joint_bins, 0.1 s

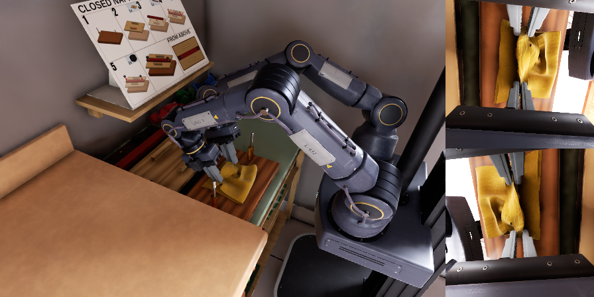R joints -17 71 27 54 -18 88 -43, 464 107 51, -47 15 -87, 88 -2 -48, 11. L joints -2 46 -6 76 -6 86 -86, 465 210 52, -47 -15 -87, -88 2 48, 3. Torso joints 438. Base. Camera 161 797 680, 35 -71 -61, -89 -45 1

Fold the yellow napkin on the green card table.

128 126 128 131 128 127 129 92 128 126 128 130 128 128 128 93 128 128 128 128
